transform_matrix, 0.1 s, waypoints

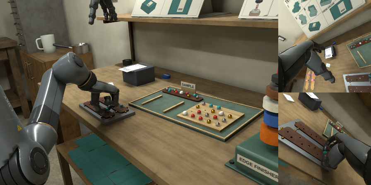R 481 -192 25, 5 -2 -100, 95 -32 5, 1, tips 17 33 107, 25 56 109, 6 45 63, -14 43 56. L 618 -94 324, 0 0 -100, -100 0 0, 96, tips 17 13 122, 29 -106 123, 6 -107 125, -18 -107 121. Camera -114 -773 392, 75 56 -35, 57 -82 -8
right matrix: 0.322 0.946 0.049 0.481 0.947 -0.321 -0.016 -0.192 0.001 0.052 -0.999 0.025; gripper: 0.001; thumb: 0.017 0.033 0.107; index: 0.025 0.056 0.109; middle: 0.006 0.045 0.063; ring: -0.014 0.043 0.056
left matrix: 0.000 -1.000 0.000 0.618 -1.000 0.000 0.000 -0.094 0.000 0.000 -1.000 0.324; gripper: 0.096; thumb: 0.017 0.013 0.122; index: 0.029 -0.106 0.123; middle: 0.006 -0.107 0.125; ring: -0.018 -0.107 0.121

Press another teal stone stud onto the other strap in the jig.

right matrix: 0.316 0.948 0.044 0.481 0.949 -0.315 -0.015 -0.192 -0.001 0.047 -0.999 0.028; gripper: 0.000; thumb: 0.019 0.043 0.103; index: 0.024 0.046 0.103; middle: 0.006 0.044 0.064; ring: -0.013 0.042 0.057
left matrix: 0.000 -1.000 0.000 0.619 -1.000 0.000 0.000 -0.094 0.000 0.000 -1.000 0.324
